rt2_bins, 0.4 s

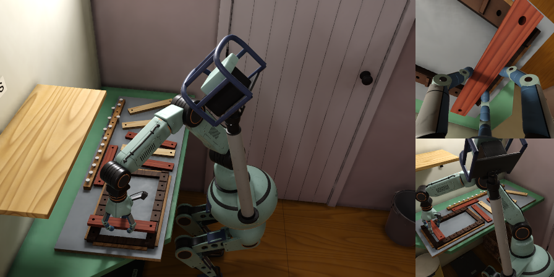R 384 369 81, 0 -1 -100, 11 99 -1, 54, tips 0 -32 149, 31 20 149, -30 19 148. Base. Camera 182 1256 1262, -7 -76 -65, -100 3 6

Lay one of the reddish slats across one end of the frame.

0 129 137 123 128 128 130 186 128 128 128 128 128 128 128 128 128 128 128 128
